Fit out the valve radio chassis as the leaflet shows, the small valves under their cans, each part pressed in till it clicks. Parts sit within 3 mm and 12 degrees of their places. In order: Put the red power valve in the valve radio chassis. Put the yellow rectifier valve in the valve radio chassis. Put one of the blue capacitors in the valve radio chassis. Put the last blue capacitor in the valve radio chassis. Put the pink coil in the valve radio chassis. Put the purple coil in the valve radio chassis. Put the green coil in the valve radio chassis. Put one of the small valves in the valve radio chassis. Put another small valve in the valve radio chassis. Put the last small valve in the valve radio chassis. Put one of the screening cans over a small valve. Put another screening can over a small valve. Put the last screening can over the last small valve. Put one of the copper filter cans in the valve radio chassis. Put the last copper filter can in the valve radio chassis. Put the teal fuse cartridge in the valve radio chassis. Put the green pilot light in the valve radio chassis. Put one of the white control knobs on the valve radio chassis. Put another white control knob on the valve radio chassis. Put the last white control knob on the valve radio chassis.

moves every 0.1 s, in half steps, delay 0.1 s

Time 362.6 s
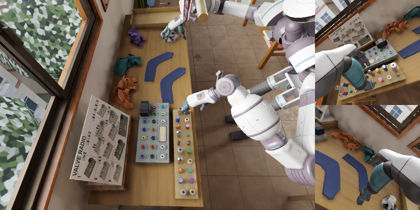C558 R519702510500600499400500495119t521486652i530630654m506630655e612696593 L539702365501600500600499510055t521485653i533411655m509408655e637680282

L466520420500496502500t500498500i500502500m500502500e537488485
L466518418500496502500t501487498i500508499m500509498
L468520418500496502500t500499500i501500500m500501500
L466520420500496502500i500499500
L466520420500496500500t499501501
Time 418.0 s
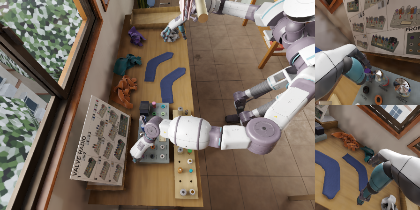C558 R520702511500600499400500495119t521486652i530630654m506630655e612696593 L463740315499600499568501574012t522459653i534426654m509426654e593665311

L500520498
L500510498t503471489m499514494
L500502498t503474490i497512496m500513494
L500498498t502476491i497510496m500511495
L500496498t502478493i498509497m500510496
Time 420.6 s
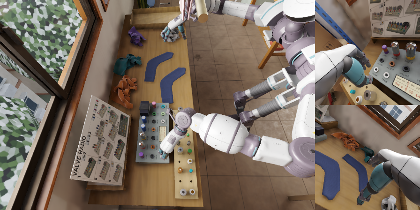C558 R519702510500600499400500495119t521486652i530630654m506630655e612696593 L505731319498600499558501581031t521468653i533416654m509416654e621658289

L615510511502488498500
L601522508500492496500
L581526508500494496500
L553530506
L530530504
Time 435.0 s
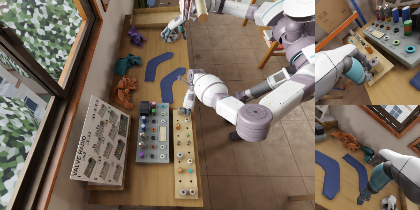C558 R519702510500600499400500495119t521486652i530630654m506630655e612695594 L534750389500600500521500598010t522460653i533428654m509429654e585654322

L500482500
L500460500
L500434500
Re498500500 L496418498e513456491
L471410492500506500500e514448495
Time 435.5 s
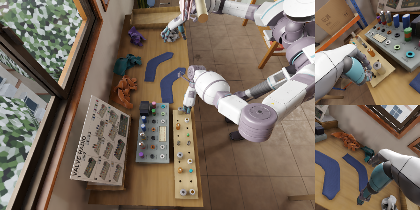C558 R519702510500600499400500495119t521486652i530630654m506630655e612695594 L534740389500600500521500598010t522460653i533428654m509429654e587651320

L441414482500512500500t500491498m500506498e514456495
L410434473500522500500t500490498i499504499e512468495
L389462464500530500500e508482495
L379484459500538500500i499505498e504492498
L377494459500540502500m500507497e502500498
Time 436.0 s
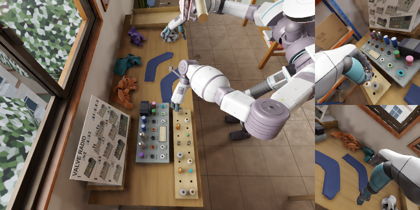C558 R519702510500600499400500495119t521486652i530630654m506630655e612695594 L514724383501600500538500592010t522459653i533428655m509429655e590641319

L381500461500540502500e498508500
L385502463500536504500e496516500
L399510467500530504500e492518505
L420520472500522504500e490520507
L444526482500512504500e489520509
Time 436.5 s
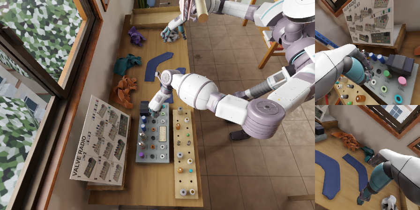C558 R519702510500600499400500495119t521486652i530630654m506630655e612696594 L485725374502600500565499576010t522460653i533429654m509429655e588643321

L469530490500504504500e490520507
L486522497e496512502
Re500506498 Le500504498
Lt499490497i500504499
hold
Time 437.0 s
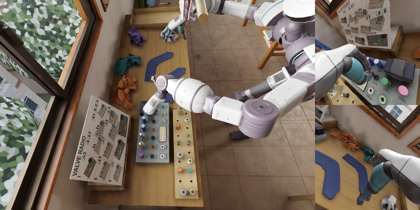C558 R519702510500600499400500495119t521486652i530630654m506630655e612695594 L479729372500600500567500574010t522460653i533429654m509429655e586646323

L500502500
L500518500500500498500
L500536498500500496500
L500542498502500496500
L498538498502500496500
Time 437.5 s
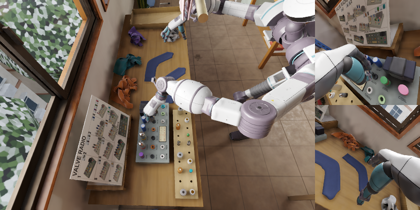C558 R519702510500600499400500495119t521486652i530630654m506630655e612696593 L479734371502600500567499574010t521460653i534429654m509429655e585648323

L500528500e494506506
L500520502e494504506
L500510502
L500508500
L500504500
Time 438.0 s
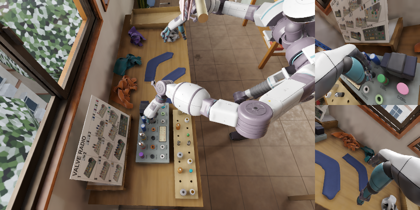C558 R519702510500600499400500495119t521486652i530630654m506630655e612696593 L479740371503600501567497574010t521460653i534429654m509429655e584651324

hold
hold
hold
L500510500t500482494i498507497m499511494
L500518500t502471489i497512495m498516491
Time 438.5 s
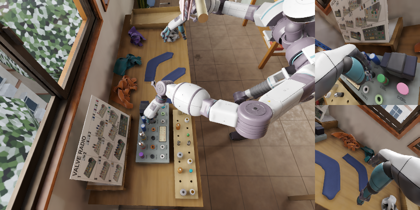C558 R519702510500600499400500495119t521486652i530630654m506630655e612696593 L479740371503600501567497574010t521460653i534429654m509429655e584652324

L500524500t502470488i497512495m498517491
L500530500i498512495
L500530498t504470488i498514495m499515493
hold
L500518498
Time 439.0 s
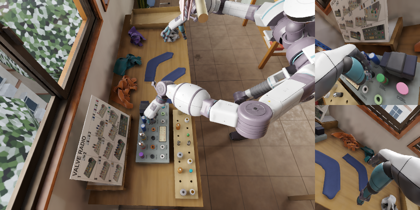C558 R520702511500600499400500495119t521486652i530630654m506630655e612696593 L479741372503600500567498574007t521457652i534430654m508429654e584653324

L500510498t504472489i497513495
L498504498t503475491i497512496m501514494
L498502498t503477492i497511496m501513495
L498502498t503479493i497510496m500512495
Lt502481494i497509497m499511495
Lt501483494i498507497m499510495
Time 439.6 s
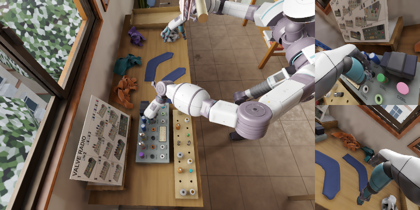C558 R519702510500600499400500495119t521486652i530630654m506630655e612696593 L479741371503600500567497574008t522458652i534429654m508429655e584653324

L500502498t502485495m500509496
Lt502486496i498506498m500508497
L500498498t502484495i498507498m500509496
L500496500t502481494i498508497m500510495
L500496500t502482494m500510495e500490502
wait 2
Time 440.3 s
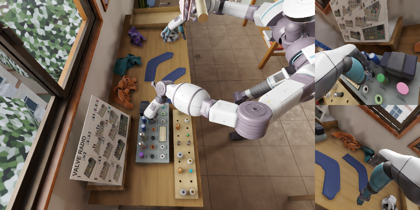C558 R519702510500600499400500495119t521486652i530630654m506630655e612696593 L479741371504600501568497574008t522458652i534429654m508429655e584652324

hold
L500498500t501491498i499504499m500505498
L500500500t499500500i500501500m500501500
Lt500501500i500499500m500499500
hold
L500502500t500500499i500499500m500499500
L502498498t500501500i500499500m500499500
L509484491t500505500i500494500m500494500
L521468480500502500500t500502500i499496499m500495499
